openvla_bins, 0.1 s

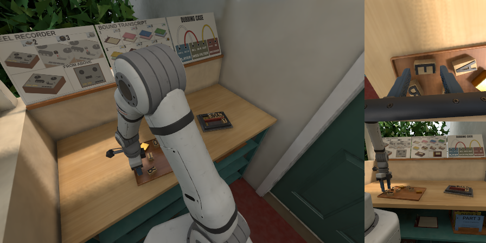R -207 218 724, 0 73 68, -37 -63 68, 54. Base. Camera 695, 0 -73 -68

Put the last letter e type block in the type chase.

128 129 129 128 128 128 124 128 128 128
